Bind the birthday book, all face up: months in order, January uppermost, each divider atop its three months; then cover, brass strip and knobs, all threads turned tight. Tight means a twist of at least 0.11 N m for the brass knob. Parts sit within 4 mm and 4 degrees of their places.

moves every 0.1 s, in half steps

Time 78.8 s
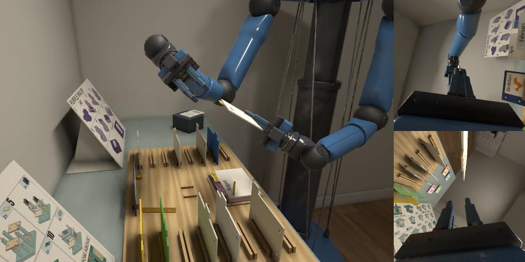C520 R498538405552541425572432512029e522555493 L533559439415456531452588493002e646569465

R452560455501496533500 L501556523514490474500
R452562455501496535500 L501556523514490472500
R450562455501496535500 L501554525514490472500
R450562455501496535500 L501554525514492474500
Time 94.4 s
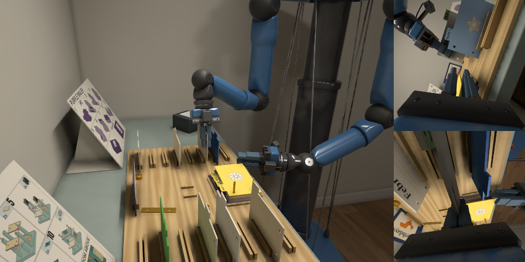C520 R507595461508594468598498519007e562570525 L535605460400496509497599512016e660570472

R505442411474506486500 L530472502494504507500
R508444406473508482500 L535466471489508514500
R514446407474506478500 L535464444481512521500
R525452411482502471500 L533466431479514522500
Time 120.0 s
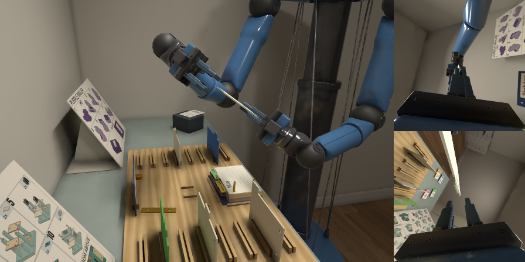C520 R506532410556533424562423512029e525558496 L531552436421450536444582490002e642568462

R462542465500496529500 L511550517511492480500
R467558456499496533500 L501552523513490476500
R467562454501498535500 L501554523514490474500
R467562454501498535500 L501556523514492474500
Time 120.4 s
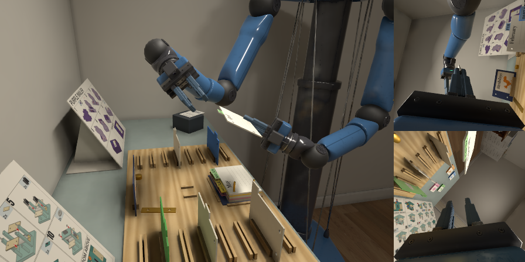C520 R498543401549546425578439514029e522555491 L533564441411462526459591495002e650570468

R467562454501496535500 L501556523514492474500
R465562454499496535500 L501556525514490472500
R465562454499498535500 L501554523514490472500
R465560454501498535500 L501554523514492474500
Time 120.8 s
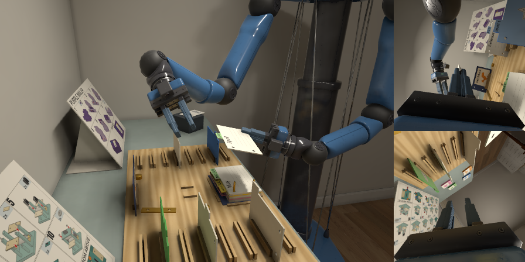C520 R490557391538556427590461517029e522552486 L533576446404479516479598503002e658570473

R465560456501498535500 L501556523514492474500
R465560454499498535500 L502558521513492476500
R463560453498498536500 L502556517510494484500
R466556458499498533500 L502552511504496489500
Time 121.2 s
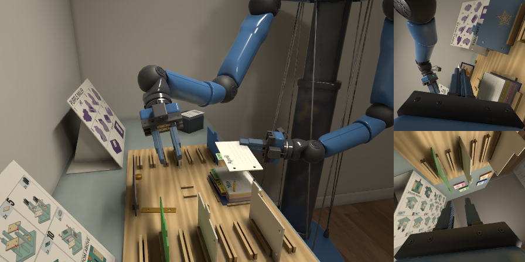C520 R482570381524564427597486520029e521549481 L533589450401494509495599512002e662569474

R471546463500498529500 L501544504
R481532473500498520500 L500528500
L500512500
R498502500
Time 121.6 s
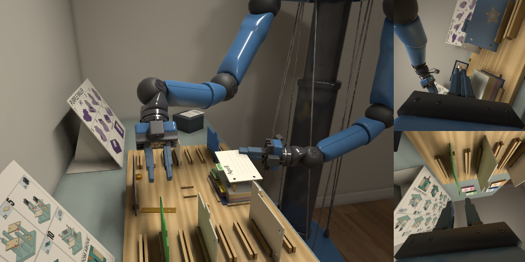C520 R478577375516567428598500522029e521547478 L533596450400496509497599512002e661569473

hold
hold
R500518500
R500540500 L502500502
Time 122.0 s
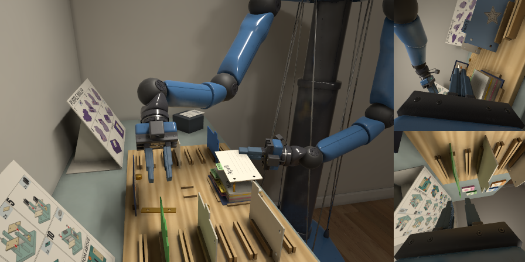C520 R478579375516567428598500521029e521547478 L533596451400496509497599512002e661569473

R500554500 L502504502
R500558500 L502506500
R500554500 L502508500
R500546500 L500510500
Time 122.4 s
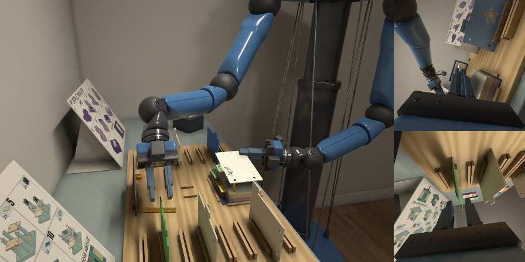C520 R478591375516567428598500521029e521547478 L534597451400496509497599512002e661569473

R500536502 L500510500
R502526502 L500508500
R502514500
R500504500
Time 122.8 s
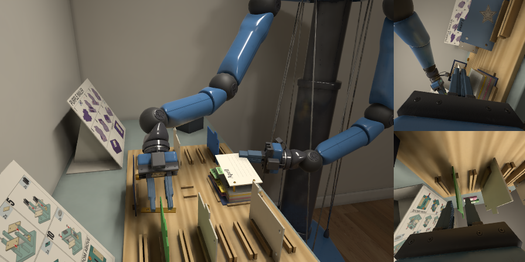C520 R478598375516567428598500521029e521547478 L533599451400496509497599512002e660570473

hold
hold
R500500500500500500472 L500502500
L500504500
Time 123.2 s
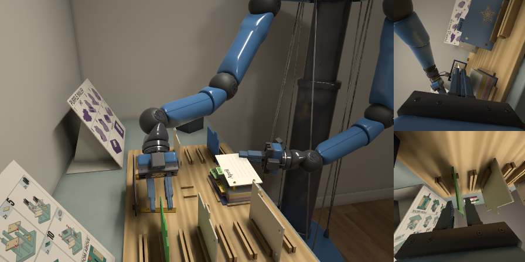C520 R478598375516567428598500521029e521547478 L533599451400496509497599512002e660570473

L500510500
L500514500
L500518500
L500518500
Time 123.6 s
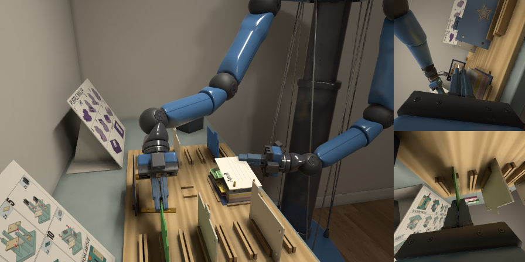C520 R478598375516567428598500521006e520547478 L533603451400496509497599512002e659570473

L502516500
L502512500
hold
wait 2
L500500502500500500514
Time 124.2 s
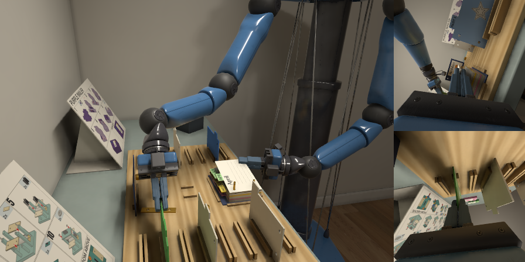C520 R478598375516567428598500521006e520547478 L534605451400496509497599512002e658570472

hold
L500498500
hold
hold
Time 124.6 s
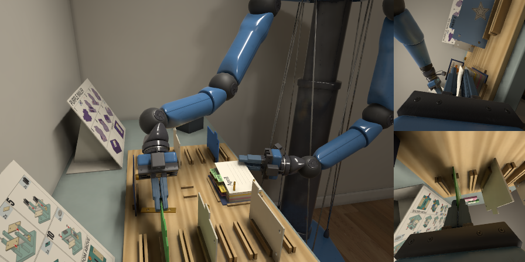C520 R478598375516567428598500521006e520547478 L533605451400496509497599512016e658570472

hold
R502488500 L500500508
R502470500 L500500520
R499452506500502498500 L499500533
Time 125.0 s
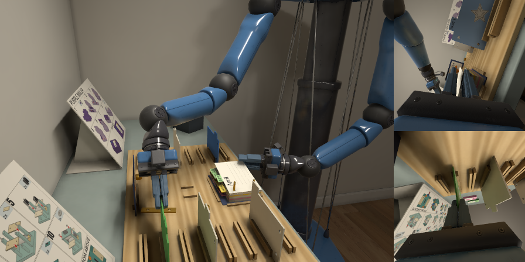C520 R478595375516567428598500521006e521547478 L533605453400496509497599512016e658570472

R495436515497504493500 L501498541
R487426530493506486500 L508490541
R482420543491508477500 L516478530500502502500
R483418552491508474500 L521462509496504507500
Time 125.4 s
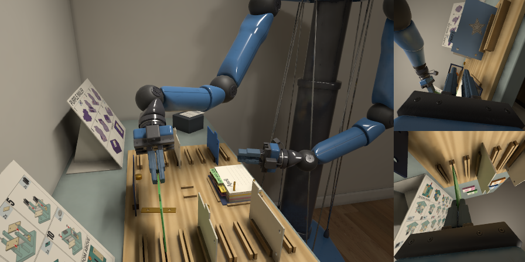C520 R476579381518563424598491516006e520550483 L535602461400496509497599512016e663569473

R486416554492508472500 L520446484493506515500
R502424558492506470500 L512432464489506522500
R523436562495504468500 L506428452486508526500
R545446565497502469500 L501426447486510528500
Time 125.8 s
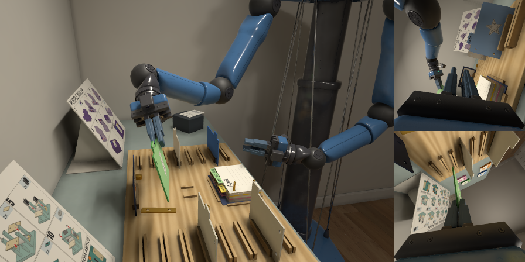C520 R476563395527554420595470512006e520553490 L538589454403482515483598505016e663569475

R559450566499500467500 L501426447485510530500
R567454568501498467500 L501426449485510530500
R569454568501498467500 L503428447486508528500
R569454568501498465500 L503428447484508527500
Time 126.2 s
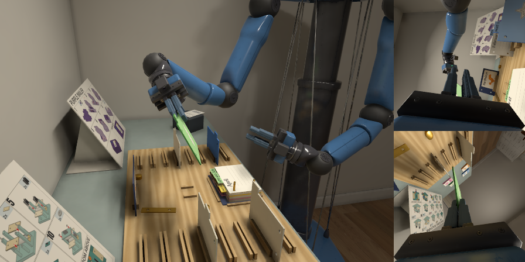C520 R490552409538546420585449511006e526559499 L538573442410464525462593496016e654570471

R569454568501498465500 L503428449484510527500
R569454568501498467500 L498432453486510526500
R569452568501498467500 L494436462489508524500
R564456563501498467500 L484446480492504517500
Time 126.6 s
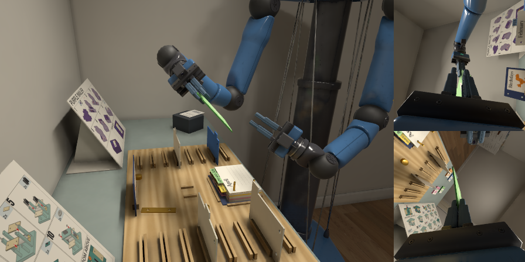C520 R505542425549536421570430511006e533564507 L538558432421451536444583490016e644569462

R554462555500498471500 L471458500496502509500
R537472539500498482500 L465466513
R517488516500498492500 L459470518
R503498503 L461474518
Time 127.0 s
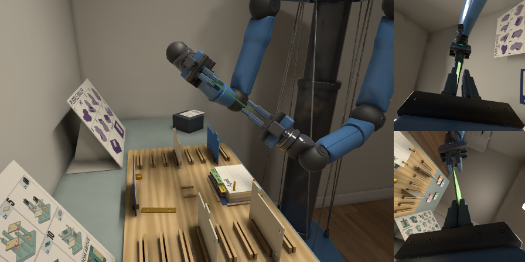C520 R513537433554529421560420511006e538566511 L530549434423448537441580489016e638568459

L466478515
L477484511
hold
L500498502
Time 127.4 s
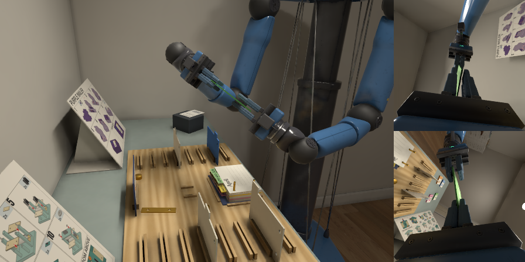C520 R513537433554529421559420511006e538566511 L525546436423448537441580489016e637567459

hold
hold
L500500500500500500484
hold
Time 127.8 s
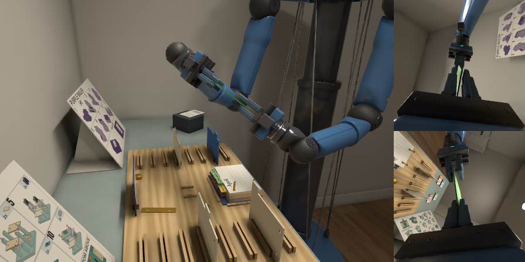C520 R513537433554529421559420511006e538566511 L526546436423448537441580489016e637567459

L500500500
hold
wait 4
R500500500500500500522
hold
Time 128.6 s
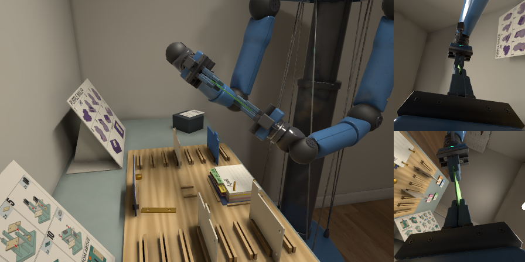C520 R513537433554529421559420511006e538566511 L525546436423448537441580489002e637567459

hold
hold
hold
hold
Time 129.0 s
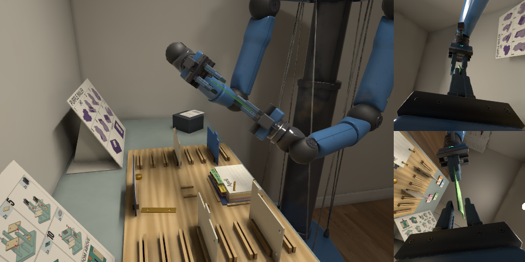C520 R513537433554529421559420511028e538566511 L526546436423448537441580489002e637567459

R493492503 L508506500
R478482508 L525518499
R470482508501500504500 L535534501503498495500
R471490502499498512500 L531546507506496489500
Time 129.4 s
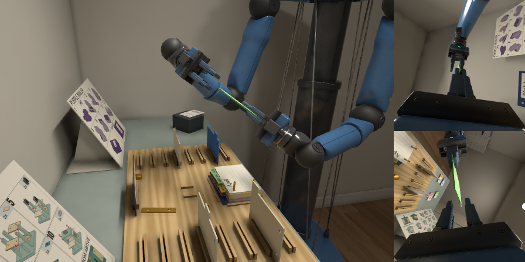C520 R508534434554531421561422511028e534565510 L531552436421450535444582490002e640568461

R483506492500498520500 L521554515510494482500
R499524484502496529500 L510558521513492476500
R512538472501496535500 L503560525514490472500
R519552461501496535500 L500562527515490468500
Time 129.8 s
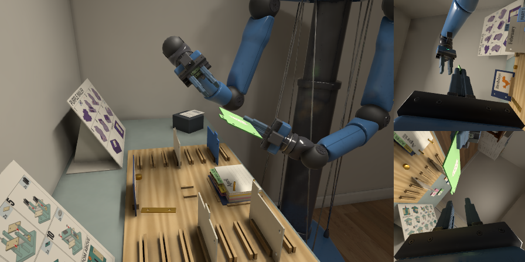C520 R508540429548542423577437513028e533564508 L532565441411463526461592496002e649570468

R522564454501496535500 L500564527517490469500
R524572448501496535500 L502564527517488471500
R524572448501496533500 L502562527515488470500
R520562453502496529500 L502562527515490468500
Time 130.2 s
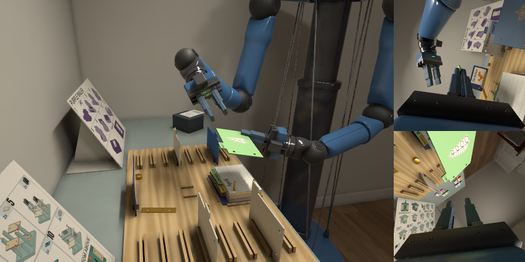C520 R513556418538554425590459516028e541566507 L533579447403482514483598505002e659570473

R513542468502498519500 L501564523514492472500
R507518487500500508500 L502564519513492478500
L501560515507494485500
L500550508504498493500
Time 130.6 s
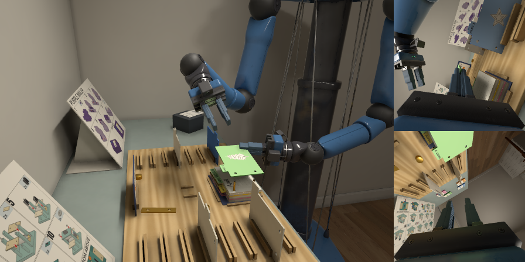C520 R515560415535557426592464516028e543567507 L533593451400496508497599512002e662569474

L500534502
hold
hold
hold
hold
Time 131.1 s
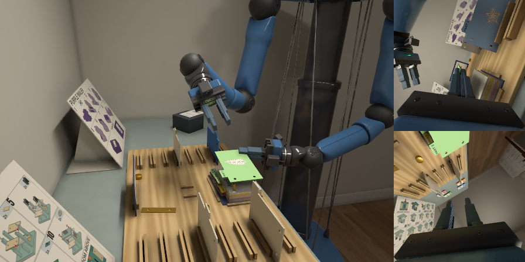C520 R515560415535557426592464516028e543567507 L533596451400496508497599513002e661569473

R517514479500498508500 L500500500
R534530456500498518500 L500500498
R548540439501498525500 L501502496
R554544430502496527500 L500506498
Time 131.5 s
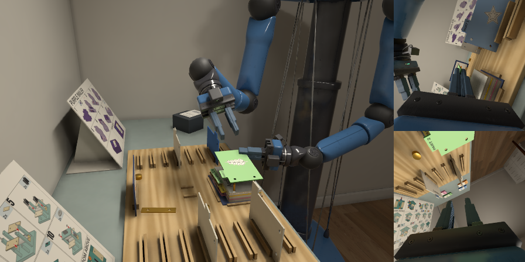C520 R521565406529561426595475517028e547567506 L533596450400496508497599513002e661570473

R556548428502496529500 L500510500
R554546430500496529500 L500510500
R548540439498496526500 L500508502
R539532451500498520500 L500506502
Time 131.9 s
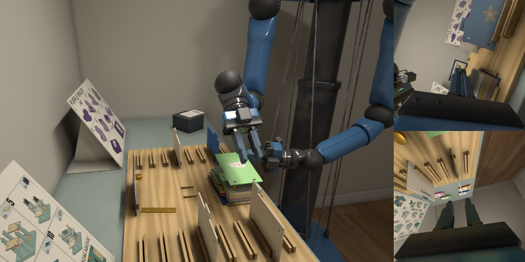C520 R533575391519566428598495521028e551567502 L533598450400496508497599513002e660570473

R522518472499500512500 L500504500
hold
R500500500500500500500
hold
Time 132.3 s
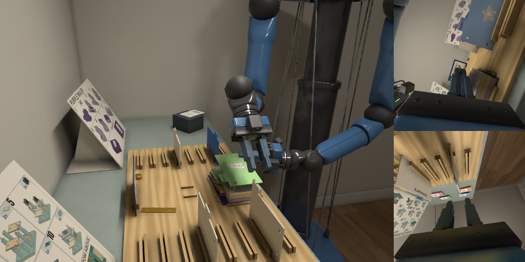C520 R536578388515567428598500521028e552566501 L533599450400496508497599513002e660570473

R500502500
R500518500 L500500500
R500538500 L500504500
R500552500 L500510502
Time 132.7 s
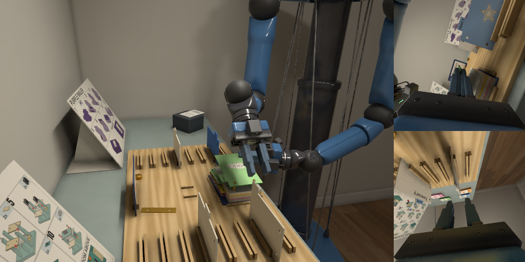C520 R535582388515567428598500521028e552567502 L533599450400496508497599513002e660570473

R500558502 L500514502
R500556502 L500516500
R500548500 L500516500
R500536500 L500512500
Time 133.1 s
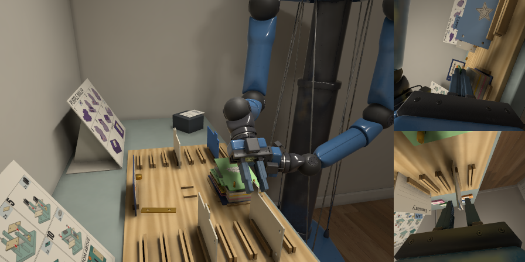C520 R535594388515567428598500521028e553567504 L533603450400496508497599513002e658570472

R500526500 L500508500
R500514502
hold
hold
